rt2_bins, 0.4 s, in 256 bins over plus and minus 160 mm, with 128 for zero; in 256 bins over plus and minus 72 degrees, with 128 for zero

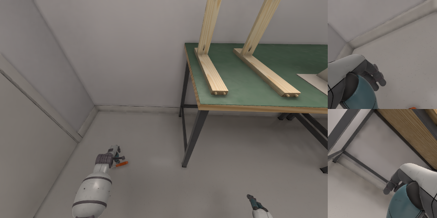R 358 -400 361, 44 -20 -88, 87 -17 47, 55, tips 22 7 153, 21 109 155, 9 54 93. L 665 382 157, 1 0 -100, -93 -36 0, 62, tips 21 -17 153, 33 -100 155, 9 -99 155. Base. Head 2 46. Camera 302 3 1089, 70 3 -72, 4 -100 0

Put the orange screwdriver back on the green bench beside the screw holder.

0 128 128 128 128 128 128 137 128 128 128 128 128 128 128 128 128 125 126 92 128 128 127 146 128 123 129 128 134 128 128 133 128 128 128 128 128 128
